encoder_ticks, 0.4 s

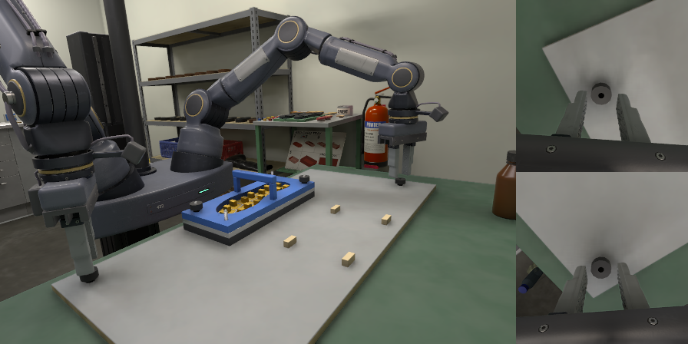R joints 18 18 2 116 -30 43 -55, 377 -328 48, 0 -1 -100, 87 -50 1, 33. L joints 8 52 -3 58 -19 68 -30, 614 324 47, 0 0 -100, -44 -90 0, 33. Torso joints 432. Base. Camera 831 -477 266, -62 74 -25, 77 63 -6
2258,2256,2067,3372,1707,2536,1421,33,2144,2642,2016,2705,1835,2817,1712,33,432,0,0,2048

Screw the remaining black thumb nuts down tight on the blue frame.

2269,2284,2058,3381,1696,2494,1423,0,2148,2661,2012,2712,1830,2789,1716,0,432,0,0,2048
